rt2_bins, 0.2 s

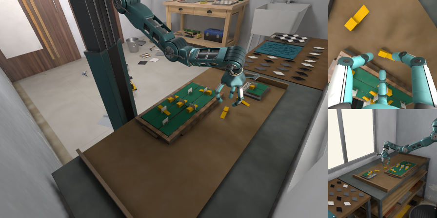R 604 -168 80, 0 0 -100, -29 -96 0, 52, tips 0 -34 153, 30 17 152, -29 17 152. Base. Camera 521 -842 563, -26 72 -64, 96 28 -7

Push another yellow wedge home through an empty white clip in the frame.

0 128 129 117 128 128 130 181 128 132 128 125 126 128 131 126 128 128 128 128
